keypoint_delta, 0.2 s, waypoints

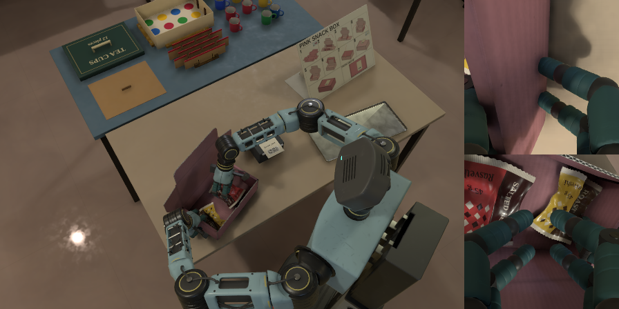R -68 1345 666, -12 96 -27, -28 -29 -91, 14, tips 19 -15 131, 19 15 131, -19 16 131, -19 -15 131. L -166 1437 571, 20 93 29, -55 36 -76, 4, tips 18 4 128, 19 -17 129, -19 -17 129, -19 3 127. Base. Camera 2224, -2 85 52, 100 2 0

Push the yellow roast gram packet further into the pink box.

R488511499506489457517485469t500503499i500495498m500494498r500504499 L500503499503498505498501498t500489495i500522490m500522490r500482489 B500500500
